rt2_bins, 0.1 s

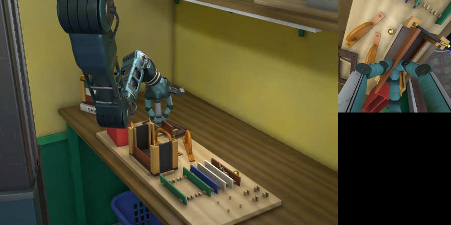R 306 415 177, 6 2 -100, -94 -34 -7, 1, tips 0 -12 153, 6 4 150, -6 4 152. Base. Camera 69 -985 813, 18 90 -39, 98 -19 -1

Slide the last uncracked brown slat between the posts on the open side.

0 128 129 127 127 130 128 197 128 128 128 128 128 128 128 128 128 128 128 128
